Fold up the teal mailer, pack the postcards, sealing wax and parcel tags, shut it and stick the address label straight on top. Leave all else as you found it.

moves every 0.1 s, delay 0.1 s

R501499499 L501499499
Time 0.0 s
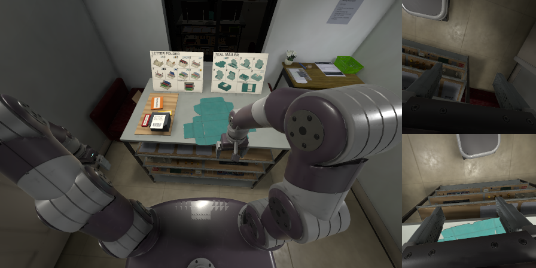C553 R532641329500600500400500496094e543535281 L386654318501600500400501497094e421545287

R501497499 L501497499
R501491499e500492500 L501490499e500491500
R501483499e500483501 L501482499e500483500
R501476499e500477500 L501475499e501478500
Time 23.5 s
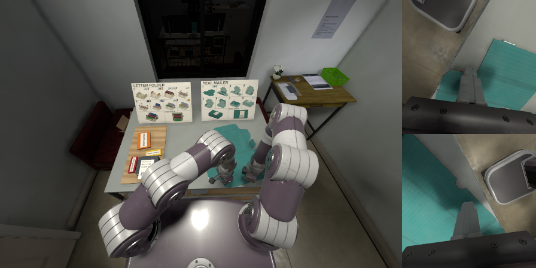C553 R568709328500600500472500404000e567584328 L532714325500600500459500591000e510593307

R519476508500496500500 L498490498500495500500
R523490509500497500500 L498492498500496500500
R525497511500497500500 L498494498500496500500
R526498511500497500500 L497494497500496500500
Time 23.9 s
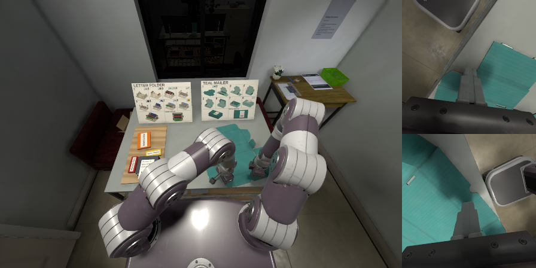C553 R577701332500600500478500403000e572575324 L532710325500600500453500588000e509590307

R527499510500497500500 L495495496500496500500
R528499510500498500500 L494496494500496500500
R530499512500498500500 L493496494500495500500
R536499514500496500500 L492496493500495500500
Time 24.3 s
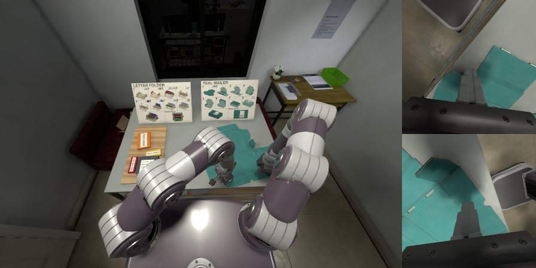C553 R588701336499600500481499402000e579576323 L530709323500600500447500585000e508587306

R543499517501496500500 L493496493500495500500
R547501518501496499500 L494497494500496500500
R546503517500496499500 L496498495500497500500
R544508516500496499500 L497499497
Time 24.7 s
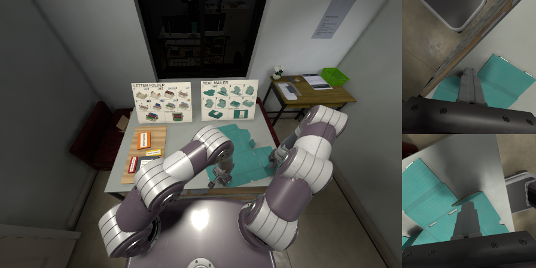C553 R607701344499600500487500401000e588580321 L527708321500600500442500581000e507585305

R541512513500496499500
R531511509500497499500
R519507505501498499500
R508503502
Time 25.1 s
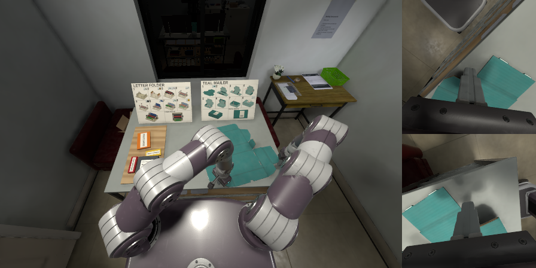C553 R622706349499600499492499400000e596590320 L527708320500600500441500581000e507585305

hold
hold
hold
L500502500
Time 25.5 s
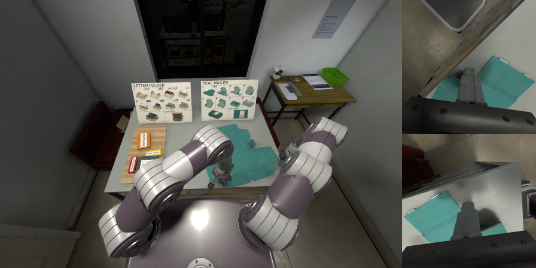C553 R624706349499600500493500400000e597592320 L527707320500600500441500581000e507585305

L500506500
R497499498 L501511499
R494498497 L501514499
R490498496 L504512501
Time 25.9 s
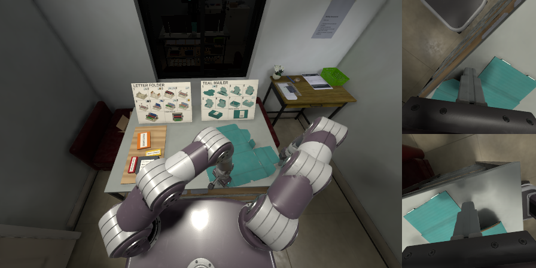C553 R623706349500600500493500400000e597592320 L527711320500600500441500581000e508587305

R486498496 L505507501
R484498495 L505503501
R484497495 L503501500
R485495494
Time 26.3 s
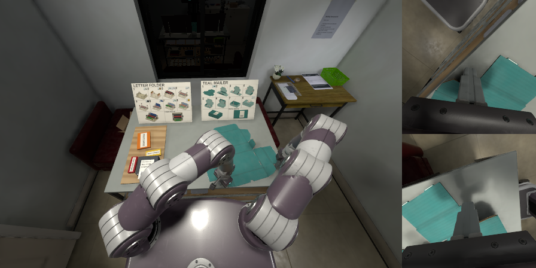C553 R618706347500600500493500400000e595589320 L530714321500600500441500581000e509591306

R485493494
R480491493
R476490492
R473493491
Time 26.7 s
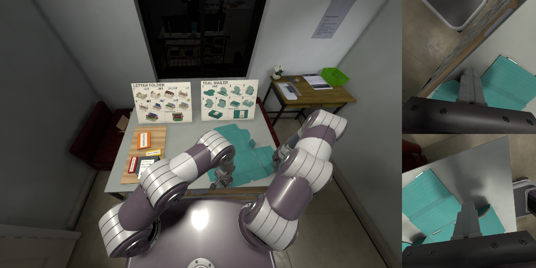C553 R610703345500600500493500400000e592585321 L530714321500600500441500581000e509592306

R472497491
R473504491
R475509492
R478514492 L500499499
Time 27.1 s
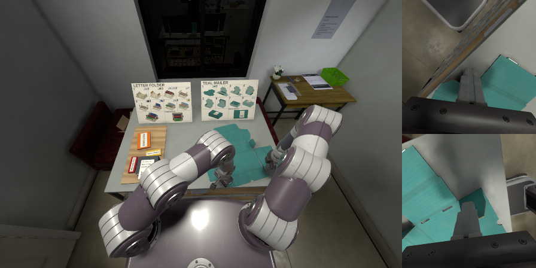C553 R599704342500600500493500400000e586581322 L530714321500600500441500581000e510592306

R481518493
R486521495
R491520497
R495513498
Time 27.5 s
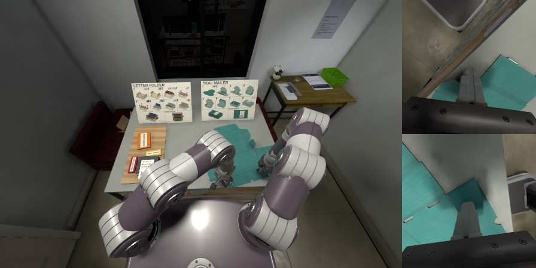C553 R593712340500600500493500400000e584587325 L530714321500600500441500581000e510592306

R498505498
R498505498
hold
hold
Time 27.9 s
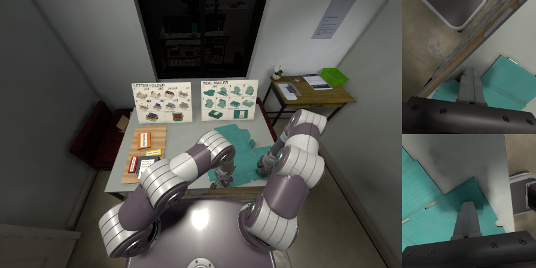C553 R592714340500600501493501400000e584589327 L530714322500600500441500581000e510592306

L500499500
L501498500
L504494500
L507489501
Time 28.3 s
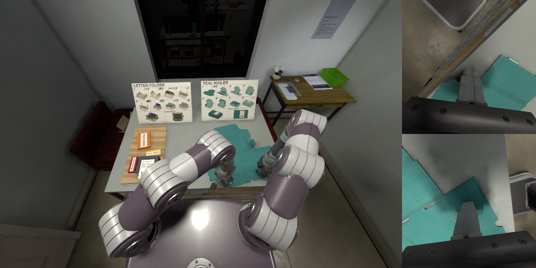C553 R593714340500600500493500400000e584589327 L531714322500600500441500581000e510592306

L511484502
L515481504
L520482505
L524485507
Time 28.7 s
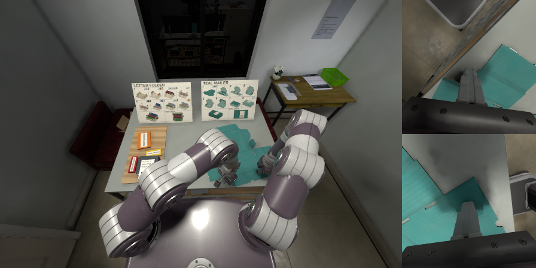C553 R593714340500600500493500400000e585589327 L536707323500600500441500581000e510588305

L526490508
L527494508
L527499508
L525505507
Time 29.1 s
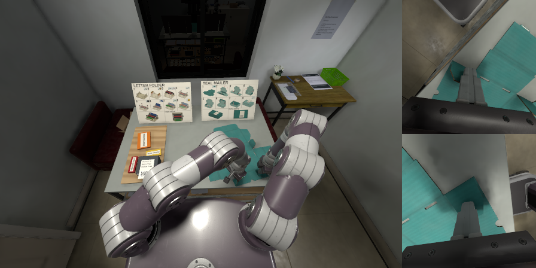C553 R592714340499600500493500400000e584589327 L547704326500600500441500581000e513589303

L523512506
L520517506
L515521504
L511523503
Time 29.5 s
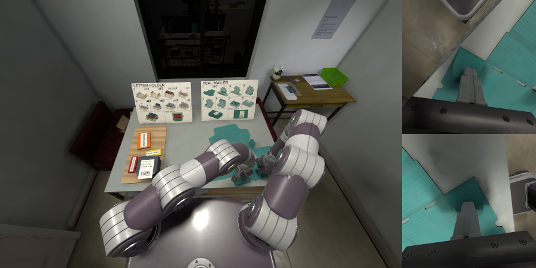C553 R592714340499600500493500400000e584589327 L556709329500600500441500581000e516599303

L506517502
L502509501
L500503500
hold
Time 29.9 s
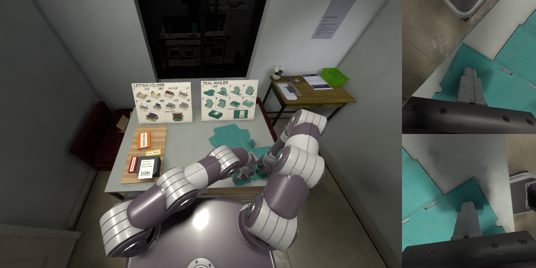C553 R593714340500600501493501400000e584589327 L559715330500600500441500581000e518608304

hold
R496504497 L498502499
R494503495499501500500 L496502498500501500500
R490502492499502500500 L491502496500503500500
R486502488499503500500 L486502494500504500500
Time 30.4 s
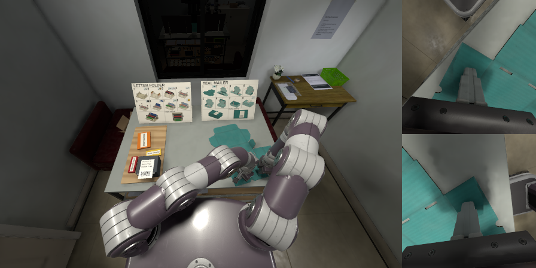C553 R592714340500600501492501400000e583589327 L558715330500600500442500581000e518607304

R482502485499504500500 L482503493500504500500
R480502484499505500500 L480503492500505501500
R478502482499506501500 L478503492500506501500
R477502481499506501500 L477503491500506500500
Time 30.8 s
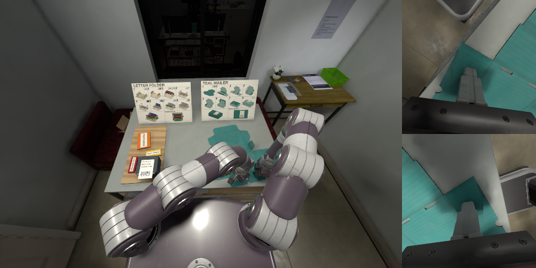C553 R586714336500600501486501401000e581588327 L552715327501600500447500585000e516602304

R476502481499506501500 L476503491500506500500
R476502481499506501500 L476503491500507501500
R478502482499506501500 L478503492500507501500
R479502483499506501500 L479503492500506501500
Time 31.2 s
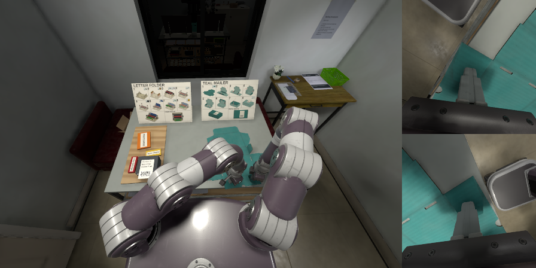C553 R578714330500600501477501403000e577587328 L543715324501600500455500589000e514597304

R482502485499505500500 L482503493499504501500
R485501487499504500500 L485503494499504501500
R489501491 L489503496
R492502493499501501500 L492503497500502501500
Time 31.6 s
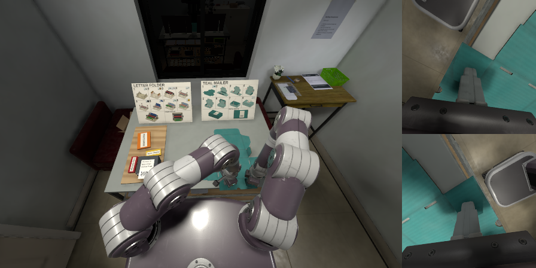C553 R571714325501600501469501405000e573588329 L537715322501600500462500592000e512594305

L495503498
hold
R497501497
hold
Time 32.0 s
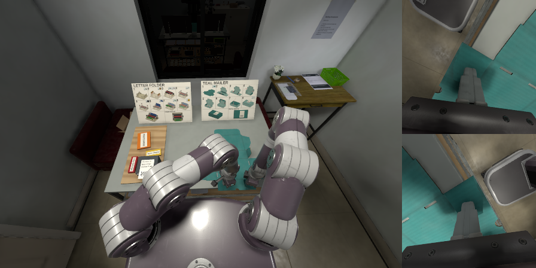C553 R570714324500600501468501405000e572588329 L535715322501600500464500593000e512594305

L497502498
R497496497499499500500 L498497498501502500500
R497488498499497500500 L499491499503504499500
R498476501500494500500 L502478499506507498500
R498469503500492500510 L505470499508510498500
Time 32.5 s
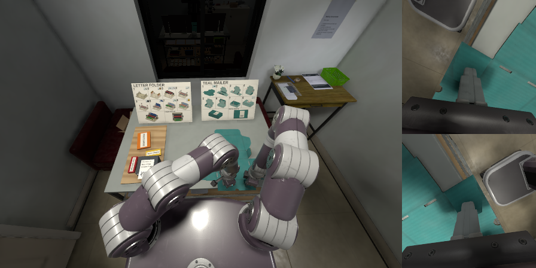C553 R569712323500600500470500405000e571585328 L535713321501600502466499594000e511592303

R498472513500491500500 L507471498509511498500
R499480525500490500524 L510477498508510498510
R503494538500488500500 L509489498506508498508
R505506545500488500538 L510500498504506498512
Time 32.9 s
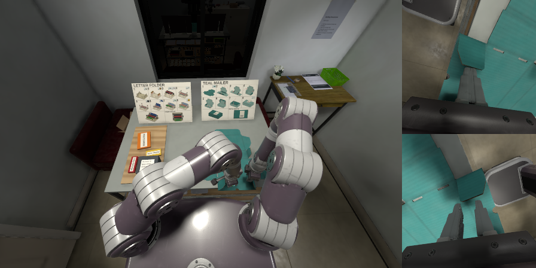C553 R569701329500600500482500402034e567575326 L539702321506599513480488597010e510582298

R507517545500488500500 L508508497503505499500
R509523540500489500516 L506511496504505499524
R507524527500493500500 L505512496504505499500
R503521513501496500500 L505512495504505499516
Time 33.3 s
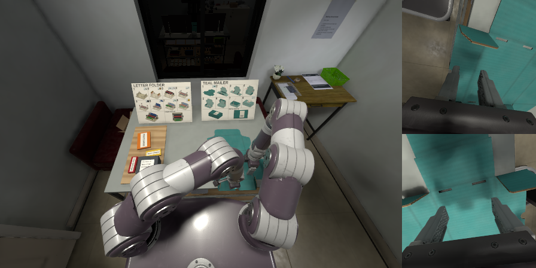C553 R572707347500600499500499400080e567582331 L542705320509598518488483598038e511585294

R500518504 L505512495504505499500
R499515500 L504511495504505498506
R499510499 L503508497503503498500
R499506499 L502505498502502499500
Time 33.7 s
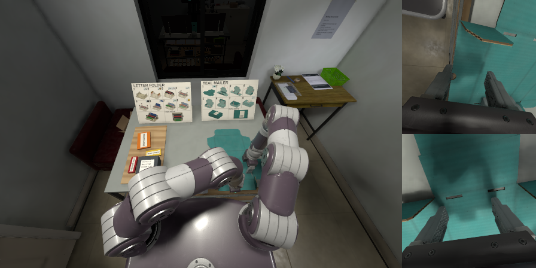C553 R573715351499600499504499400080e568591334 L545710319512597523495478597060e510592291

hold
hold
hold
hold
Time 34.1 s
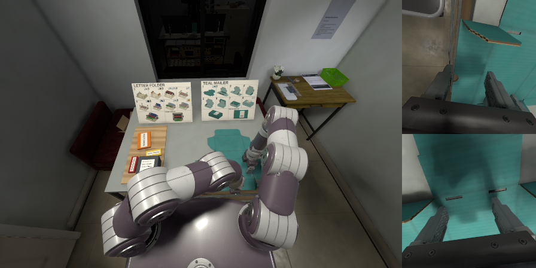C553 R573716352500600500504500400079e568592335 L546712319513596524497476597060e510594290

hold
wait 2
L499504500
L499508500500501500500
L500512500
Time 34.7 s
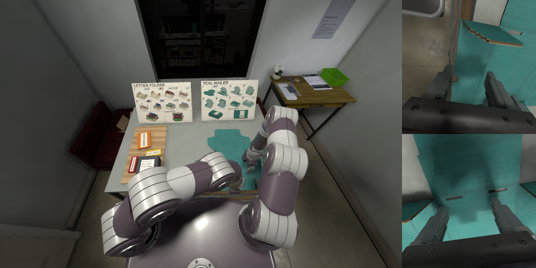C553 R573716352500600500504500400079e568591335 L546713319513596524497476597060e510595290

L500514501
L499511504
L499506507
L499502507
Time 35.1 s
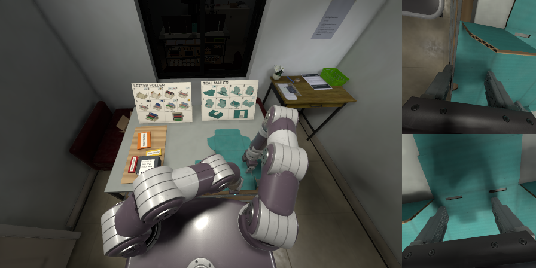C553 R573716352500600500504500400079e568591335 L546718320513596524498476597060e511600291

L499499506
L499494505
R499505498 L500489504
L500482506
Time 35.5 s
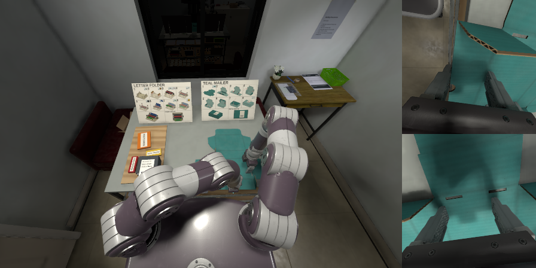C553 R573716352500600500503500400079e568592335 L545717322513596524498476597061e511600293

L501477509498500499488
L501479511495500499500
L502483512494499500500
L502486513493499500469
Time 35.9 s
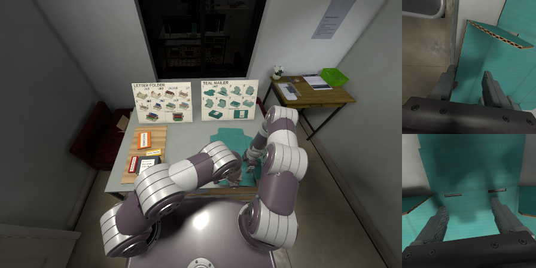C553 R574715352500600500503500400079e568592335 L545710324513597519499481598050e512591297

L500489513492499499500
L500493512490499499500
L500495510489500499494
L500497502492500498500
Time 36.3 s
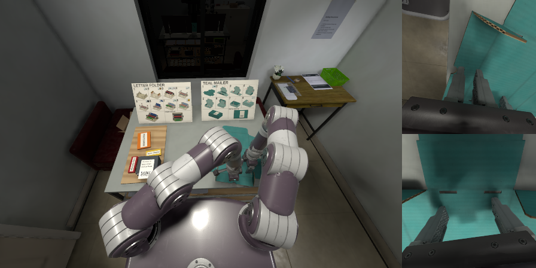C553 R573716352500600500503500400080e568591335 L545706329513599506497495600013e513587306

L500499497
L500501496
hold
hold
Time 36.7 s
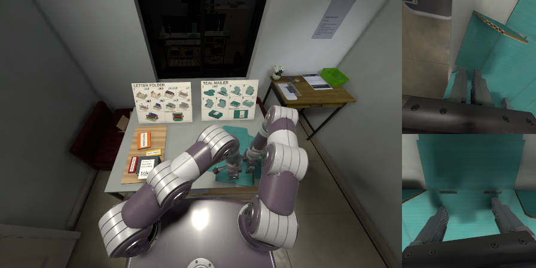C553 R573716352500600500503500400080e568591335 L545706329514599501497500600013e511587308

hold
L499499500500500500487
hold
hold
hold
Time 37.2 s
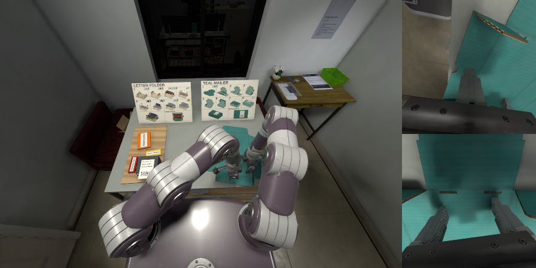C553 R573716352500600500503500400080e568591335 L545706329514599501497500600000e511588308

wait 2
R498505496500499500500
R498505495500497500500
R497505494500495500500
R496505493500494500500
R495505491500492500500
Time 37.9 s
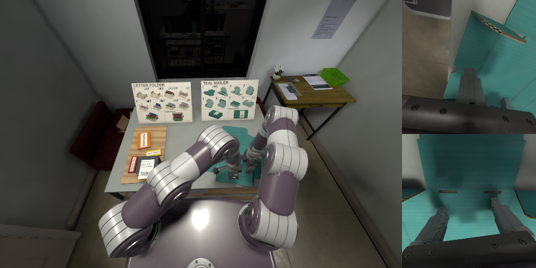C553 R573716351500600500506500400079e568591334 L545706329514599501497500600000e511588308

R494505490500491500500
R494505491500492500500
R494505491500493500500 L499499498500500500510
R495505493500495500500 L499499497501500500507
